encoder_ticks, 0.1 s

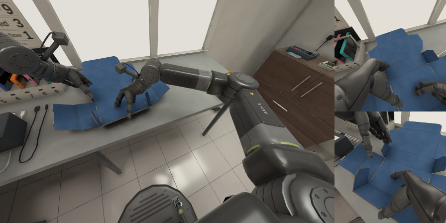R joints 95 36 -84 96 92 -57 55, 531 -12 40, -44 46 -77, 89 31 -32, 96, tips 15 -12 123, 24 106 124, 8 112 124, -10 40 66, -21 39 60. L joints 118 35 -103 87 89 -55 73, 634 92 103, -14 -44 -89, -97 -13 21, 96, tips 15 12 123, 21 -106 124, 4 -106 125, -13 -107 122, -29 -105 102. Torso joints 140. Base. Head -24 40. Camera 185 -35 445, 53 -31 -79, -40 -91 9
3132,2452,1096,3135,3091,1399,2674,96,15,-12,123,24,106,124,8,112,124,-10,40,66,-21,39,60,3390,2449,874,3040,3057,1417,2879,96,15,12,123,21,-106,124,4,-106,125,-13,-107,122,-29,-105,102,140,0,0,2048,1774,2504

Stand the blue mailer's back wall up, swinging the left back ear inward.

3129,2446,1092,3124,3103,1387,2668,96,15,-12,123,24,106,124,3,122,122,-10,40,66,-21,39,59,3390,2449,875,3039,3058,1417,2878,96,15,12,123,21,-106,124,4,-106,126,-13,-107,122,-28,-105,102,140,0,0,2048,1774,2504
